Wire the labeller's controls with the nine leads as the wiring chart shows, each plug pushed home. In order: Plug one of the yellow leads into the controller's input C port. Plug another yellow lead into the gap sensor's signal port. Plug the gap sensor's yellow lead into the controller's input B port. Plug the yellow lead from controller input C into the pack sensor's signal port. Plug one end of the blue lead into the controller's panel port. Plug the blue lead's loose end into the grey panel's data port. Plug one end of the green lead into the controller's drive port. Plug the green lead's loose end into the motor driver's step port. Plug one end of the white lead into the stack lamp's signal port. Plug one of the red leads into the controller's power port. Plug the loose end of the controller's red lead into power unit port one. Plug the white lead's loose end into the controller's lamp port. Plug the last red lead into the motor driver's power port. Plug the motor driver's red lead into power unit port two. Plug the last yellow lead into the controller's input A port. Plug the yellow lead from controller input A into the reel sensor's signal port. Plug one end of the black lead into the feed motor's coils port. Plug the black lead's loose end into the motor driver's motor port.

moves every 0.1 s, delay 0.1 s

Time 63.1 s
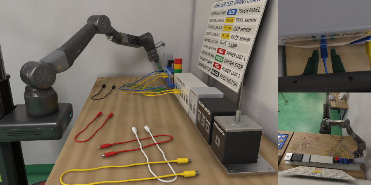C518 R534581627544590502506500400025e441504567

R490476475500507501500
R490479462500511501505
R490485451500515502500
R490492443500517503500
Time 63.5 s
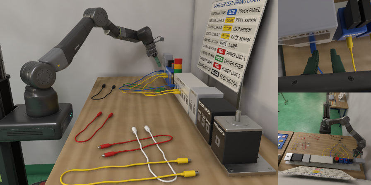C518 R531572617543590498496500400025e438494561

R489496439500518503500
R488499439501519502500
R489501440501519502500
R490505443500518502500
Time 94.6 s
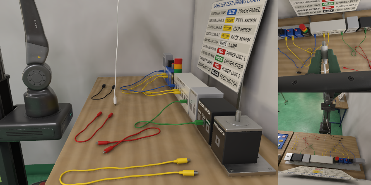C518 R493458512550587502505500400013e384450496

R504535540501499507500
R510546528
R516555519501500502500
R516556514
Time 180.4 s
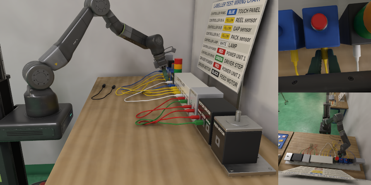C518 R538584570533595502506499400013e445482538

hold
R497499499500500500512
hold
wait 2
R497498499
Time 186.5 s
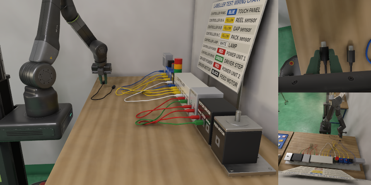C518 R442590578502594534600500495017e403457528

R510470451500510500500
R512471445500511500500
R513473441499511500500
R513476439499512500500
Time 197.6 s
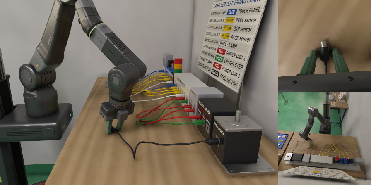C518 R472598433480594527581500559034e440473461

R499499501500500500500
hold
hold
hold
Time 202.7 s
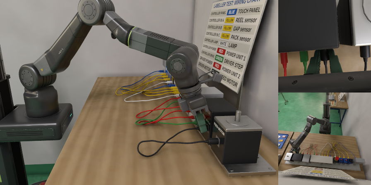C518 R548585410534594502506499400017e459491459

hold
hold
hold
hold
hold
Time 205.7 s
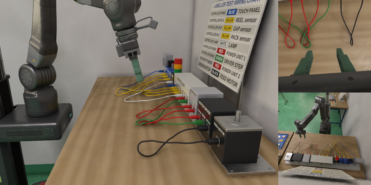C518 R497546425526596501505500400050e413456478

hold
hold
hold
hold
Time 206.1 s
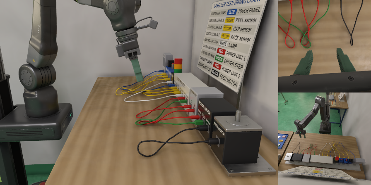C518 R497546425526596501505500400050e414456478

done
